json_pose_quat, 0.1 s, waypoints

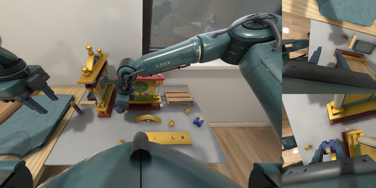R 377 96 127, 0 26 -97, 100 1 1, 35. L 317 328 230, 0 0 -100, 100 1 0, 48. Base. Head 0 46. Camera 110 0 492, 70 0 -72, 0 -100 0
{"right": {"position": [0.377, 0.096, 0.127], "rotation": [0.092, -0.697, -0.704, -0.095], "gripper": 0.035}, "left": {"position": [0.317, 0.328, 0.230], "rotation": [0.000, -0.702, -0.712, 0.002], "gripper": 0.048}, "base": [0.000, 0.000, 0.000], "head": [-0.001, 0.798]}

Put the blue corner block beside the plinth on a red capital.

{"right": {"position": [0.390, 0.089, 0.200], "rotation": [0.094, -0.699, -0.703, -0.095], "gripper": 0.026}, "left": {"position": [0.317, 0.328, 0.231]}, "head": [-0.006, 0.797]}
